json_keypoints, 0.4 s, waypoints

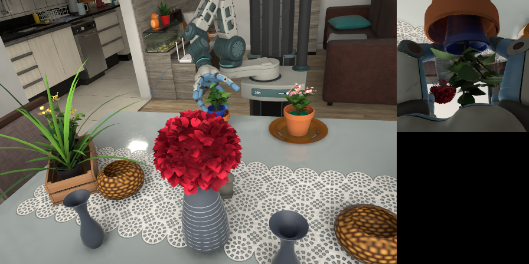R 503 -119 934, 66 42 -62, 2 82 57, 139, tips 0 -52 157, 66 0 157, 0 107 151, -106 0 151. Camera 1474 221 1409, -79 -35 -50, -34 93 -11
{"arm": {"points": [423.5, -168.6, 1008.5, 501.4, -184.0, 888.3, 505.2, -53.5, 979.8], "thumb": [0.0, -51.6, 157.5], "index": [65.9, 0.0, 157.4], "middle": [0.0, 106.9, 150.8], "ring": [-106.2, 0.0, 150.7]}}

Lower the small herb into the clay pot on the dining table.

{"arm": {"points": [423.3, -168.5, 1009.1, 500.9, -187.7, 886.1, 505.1, -49.6, 982.9], "thumb": [0.0, -61.9, 158.2], "index": [70.4, 0.0, 157.5], "middle": [0.0, 107.0, 150.8], "ring": [-105.8, 0.0, 151.1]}}
